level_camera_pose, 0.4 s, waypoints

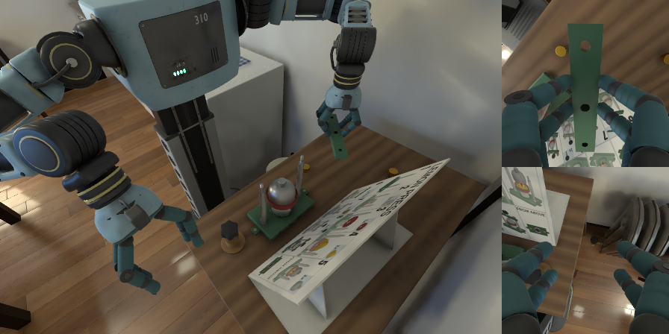R -155 359 145, 39 86 -32, -62 0 -78, 69, tips 19 -43 131, 19 42 131, -19 43 131, -19 -42 131. L 206 416 519, 0 100 0, 100 0 -8, 24, tips 19 20 130, 19 -20 130, -19 -20 130, -19 20 130. Base. Camera 620, -5 73 68, 100 7 0
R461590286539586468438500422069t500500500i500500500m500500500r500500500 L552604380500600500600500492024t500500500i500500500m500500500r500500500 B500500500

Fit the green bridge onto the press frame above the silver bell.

Ri500501500r500499500 L523595362500600500581500441009t500486494i500524490m500523490r500477490
